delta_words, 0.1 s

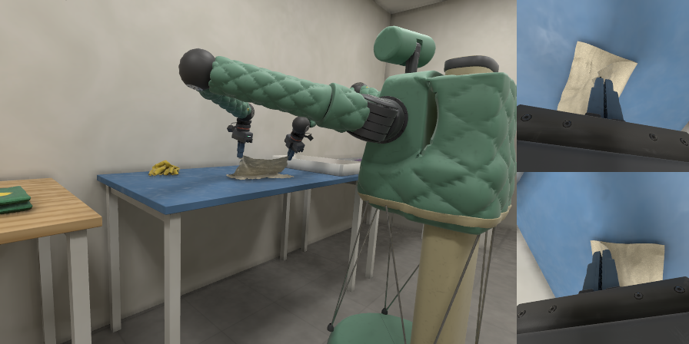R 175 138 1579, -18 85 50, 53 51 -68, 2. L -84 121 1405, -9 99 15, -61 -17 78, 1. Base. Camera 1040, 1 14 99, 100 -4 0

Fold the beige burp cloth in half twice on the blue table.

R left 15 up 22 away 20 tipnear 6 cw 2 tipright 2 open 1 L left 16 up 26 away 22 tipnear 1 cw 2 open 1 B500500500
